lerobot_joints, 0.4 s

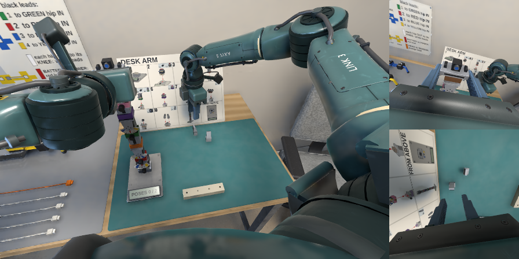R joints 101 40 -123 75 -75 68 -55, 553 -297 127, 1 -1 -100, -100 9 -1, 36. L joints 102 16 -95 121 23 -82 97, 489 -63 374, 91 -32 -26, -32 -95 3, 57. Torso joints 371. Base. Head -30 45. Camera 100 -41 559, 61 -35 -71, -50 -87 0
{"right_j1.pos": 101.1, "right_j2.pos": 40.0, "right_j3.pos": -122.5, "right_j4.pos": 74.8, "right_j5.pos": -75.2, "right_j6.pos": 68.0, "right_j7.pos": -55.1, "right_grip.pos": 33, "left_j1.pos": 102.0, "left_j2.pos": 16.5, "left_j3.pos": -95.5, "left_j4.pos": 120.5, "left_j5.pos": 23.4, "left_j6.pos": -82.0, "left_j7.pos": 97.3, "left_grip.pos": 52, "t1.pos": 370.5, "forward.pos": 0.0, "left.pos": 0.0, "turn_left.pos": 0.0, "pan.pos": -29.9, "tilt.pos": 45.0}

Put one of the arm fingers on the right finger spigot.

{"right_j1.pos": 95.5, "right_j2.pos": 38.0, "right_j3.pos": -125.0, "right_j4.pos": 70.0, "right_j5.pos": -74.9, "right_j6.pos": 62.0, "right_j7.pos": -51.0, "right_grip.pos": 33, "left_j1.pos": 101.9, "left_j2.pos": 16.5, "left_j3.pos": -95.5, "left_j4.pos": 120.5, "left_j5.pos": 23.4, "left_j6.pos": -82.1, "left_j7.pos": 97.4, "left_grip.pos": 43, "t1.pos": 371.3, "forward.pos": -0.1, "left.pos": -0.1, "turn_left.pos": 0.0, "pan.pos": -29.8, "tilt.pos": 45.0}
